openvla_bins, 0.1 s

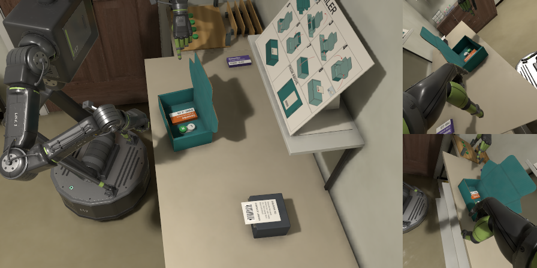R -231 -5 1295, -2 60 80, 54 -66 52, 25, tips 15 19 124, 15 74 125, 6 43 74, -10 40 66, -21 39 60. L -94 -359 1563, -2 61 79, -12 -79 60, 72, tips 15 12 123, 15 -106 124, 6 -44 74, -10 -40 66, -21 -39 60. Base. Camera 1184, 2 -60 -80

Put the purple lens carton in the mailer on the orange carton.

128 128 128 128 128 128 65 128 128 128 128 128 128 128 128 128 128 128 128 128 128 128 129 128 129 128 128 128 191 128 128 128 128 128 128 128 128 128 128 128 128 128 128 128 128 128 128
